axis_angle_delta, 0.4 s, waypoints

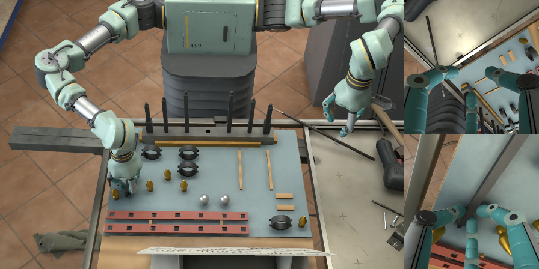R 534 -221 42, 1 0 -100, -1 100 0, 16, tips 0 -19 147, 15 9 146, -10 6 148. L 467 363 273, 0 -1 -100, 100 -5 0, 46, tips 0 31 147, 27 -15 147, -27 -15 146. Base. Camera 1276 20 1186, -64 -2 -77, -4 100 0

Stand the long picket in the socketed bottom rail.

right position: -0.6 -0.1 2.2; rotation: -0.03 -1.00 0.01 1.7; gripper: 0.0; thumb: 0.0 2.1 -1.2; index: -2.4 -1.4 -1.6; middle: 2.7 -1.6 -2.1
left position: 0.0 -0.1 0.0; gripper: 4.6; thumb: 0.0 0.0 0.0; index: 0.0 0.0 0.0; middle: 0.0 0.0 0.0
base: 0.0 0.0 0.0
